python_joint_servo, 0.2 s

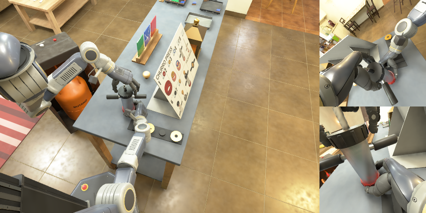R joints -39 40 -38 27 106 -25 -31, 351 340 19, -48 61 -63, 76 64 4, 59, tips 16 12 124, 24 87 128, 7 85 125, -10 43 56, -22 42 51. L joints -61 -31 93 117 57 -84 -34, 348 347 167, 0 -1 -100, -93 37 0, 73, tips 15 -3 124, 24 -91 126, 6 -91 125, -10 -41 64, -22 -39 59. Torso joints 713. Base. Camera 309 -202 874, 19 50 -84, 95 -31 3
right.servo_j([-0.687, 0.701, -0.659, 0.468, 1.849, -0.429, -0.533])
right.gripper.move(0.059)
right.move_thumb(0.016, 0.012, 0.124)
right.move_index(0.024, 0.087, 0.128)
right.move_middle(0.007, 0.085, 0.125)
right.move_ring(-0.010, 0.043, 0.056)
right.move_little(-0.022, 0.042, 0.051)
left.servo_j([-1.071, -0.549, 1.625, 2.039, 0.993, -1.468, -0.598])
left.gripper.move(0.073)
left.move_thumb(0.015, -0.003, 0.124)
left.move_index(0.024, -0.091, 0.126)
left.move_middle(0.006, -0.091, 0.125)
left.move_ring(-0.010, -0.041, 0.064)
left.move_little(-0.022, -0.039, 0.059)
torso.move(0.713)
base.move(0.000, 0.000, 0.000)

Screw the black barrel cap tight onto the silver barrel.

right.servo_j([-0.689, 0.702, -0.656, 0.463, 1.853, -0.431, -0.538])
right.gripper.move(0.045)
right.move_thumb(0.018, 0.049, 0.115)
right.move_index(0.023, 0.078, 0.128)
right.move_middle(0.006, 0.058, 0.118)
right.move_ring(-0.011, 0.042, 0.056)
right.move_little(-0.021, 0.041, 0.052)
left.servo_j([-0.800, -0.365, 1.341, 2.194, 0.537, -1.437, -0.195])
left.move_middle(0.006, -0.092, 0.125)
left.move_ring(-0.010, -0.041, 0.065)
left.move_little(-0.021, -0.039, 0.059)
